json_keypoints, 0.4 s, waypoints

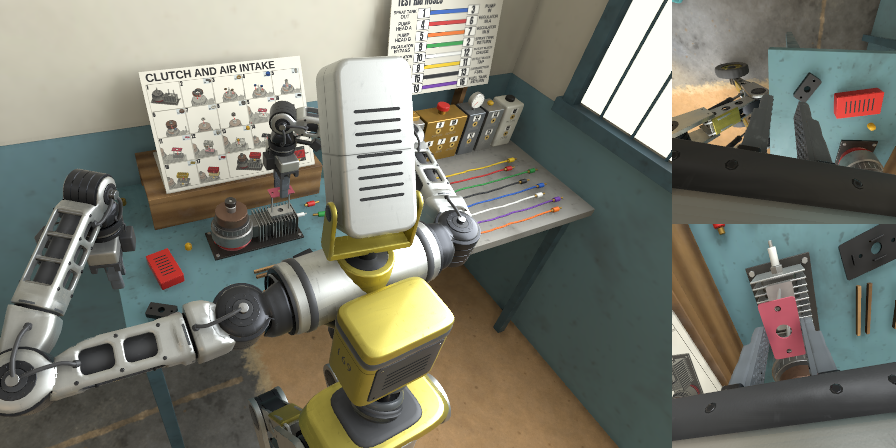R 480 -50 913, 0 0 -100, -100 7 0, 33. L 286 375 977, 0 0 -100, 97 -26 -1, 23. Base. Camera -381 362 1696, 60 -42 -68, -49 -87 10
{"right": {"points": [479.7, -49.5, 1032.5, 506.2, -51.5, 912.5, 452.9, -47.8, 912.6]}, "left": {"points": [286.1, 374.3, 1097.4, 306.3, 369.1, 977.3, 264.8, 380.2, 977.5]}, "base": [0.0, 0.0, 0.000]}

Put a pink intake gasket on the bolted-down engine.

{"right": {"points": [479.6, -49.4, 1022.1, 489.5, -50.2, 902.1, 469.5, -48.8, 902.1]}, "left": {"points": [286.2, 374.2, 1097.7, 306.4, 369.0, 977.6, 264.8, 380.2, 977.8]}, "base": [0.1, 0.0, 0.000]}
